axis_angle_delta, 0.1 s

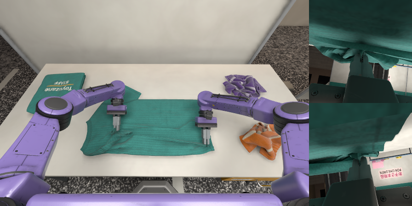R 358 -258 814, -84 1 -54, -2 -100 0, 5. L 429 200 818, -84 1 -55, -2 -100 0, 4. Base. Head 0 54. Camera 123 0 1475, 58 0 -81, 0 -100 0

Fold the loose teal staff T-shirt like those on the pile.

right position: -0.9 0.2 1.6; rotation: 0.01 -1.00 0.01 1.3; gripper: 0.6
left position: -1.7 0.0 3.3; rotation: 0.32 -0.95 0.03 0.8; gripper: 0.0
base: 0.0 0.0 0.0
head: -0.1 0.0
